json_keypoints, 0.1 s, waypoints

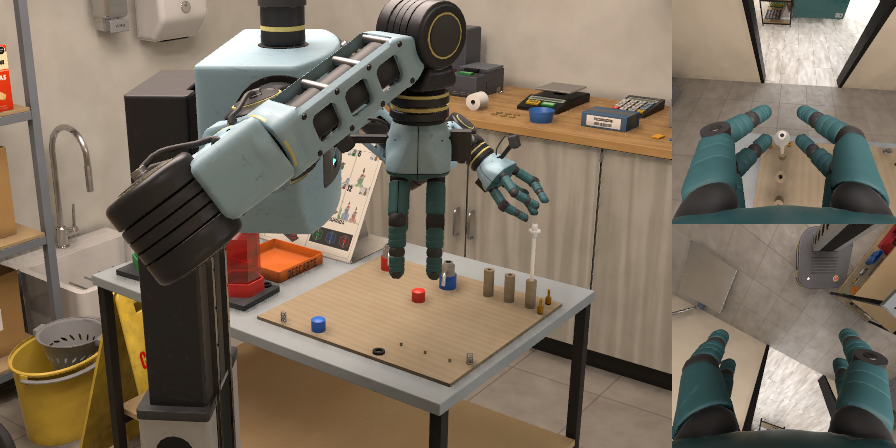R 242 -339 485, 0 0 -100, 0 100 0, 112, tips 19 -66 131, 19 66 131, -19 66 131, -19 -66 131. L 460 571 229, 71 -41 -57, -49 -87 0, 26, tips 18 21 131, 19 -21 131, -19 -21 131, -19 21 131. Base. Camera 256 -1290 839, -10 94 -33, 99 10 -1
{"right": {"points": [242.3, -339.5, 604.5, 242.1, -405.3, 484.5, 242.1, -273.6, 484.5], "thumb": [18.6, -65.9, 131.1], "index": [18.6, 65.7, 131.2], "middle": [-18.6, 65.7, 131.2], "ring": [-18.6, -65.7, 131.2]}, "left": {"points": [374.5, 619.8, 297.5, 448.8, 551.2, 229.1, 471.2, 590.8, 228.9], "thumb": [18.4, 20.9, 131.3], "index": [18.6, -20.8, 131.2], "middle": [-18.6, -21.3, 130.7], "ring": [-18.6, 21.3, 130.8]}, "base": [0.0, 0.0, 0.000]}

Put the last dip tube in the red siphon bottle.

{"right": {"points": [242.3, -339.0, 604.6, 242.1, -404.8, 484.6, 242.2, -273.1, 484.6]}, "left": {"points": [383.5, 616.6, 280.0, 458.0, 548.3, 211.4, 480.6, 588.6, 211.4], "middle": [-18.6, -21.2, 130.8], "ring": [-18.6, 21.7, 130.9]}, "base": [0.1, -0.2, -0.001]}
